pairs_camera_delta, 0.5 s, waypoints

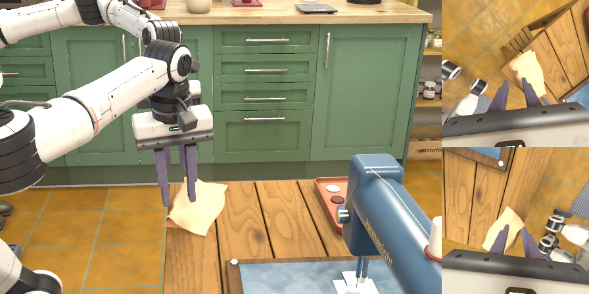R -76 88 962, 3 86 51, -97 15 -19, 36. L -92 35 1083, 9 99 14, 87 -1 -49, 36. Camera 1325, 0 -92 -40

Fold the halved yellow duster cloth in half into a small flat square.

R: position x=+42 y=-13 z=+11 rotation rx=+0.1 ry=-23.4 rz=-8.4 grip=+3 | L: position x=+2 y=+2 z=-19 rotation rx=+11.4 ry=+24.9 rz=-2.2 grip=+3
